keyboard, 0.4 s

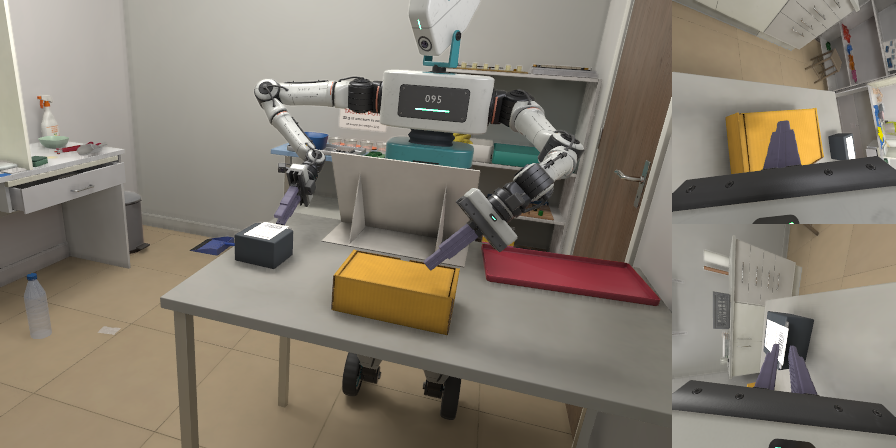R -129 442 1279, -31 47 -83, 17 88 44, 18. L 222 393 910, -72 69 -8, -69 -69 22, 0. Base. Camera 531, 2 33 94, 100 -6 0

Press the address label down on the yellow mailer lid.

R> s1
